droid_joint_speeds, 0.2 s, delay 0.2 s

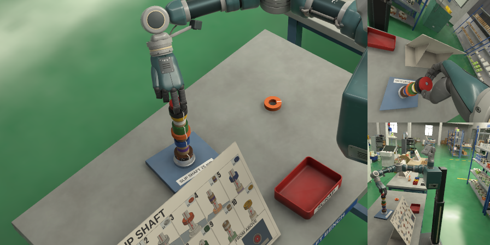R joints 91 16 -95 61 130 -86 -91, 559 36 261, 1 0 -100, -68 74 0, 33, tips 14 22 124, 23 71 125, 6 70 125, -10 43 56, -22 42 51. Torso joints 753. Base. Camera -86 976 1396, 38 -57 -73, -87 -48 -8

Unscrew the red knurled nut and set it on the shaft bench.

[0.01, -0.52, -0.06, -0.60, -0.48, -0.82, -1.50, 0.80, -0.010, -0.081, 0.025, 0.006, 0.038, 0.010, 0.000, 0.032, 0.010, 0.000, 0.000, 0.000, 0.000, 0.000, 0.000, 0.000, 0.000, 0.000, 0.00]
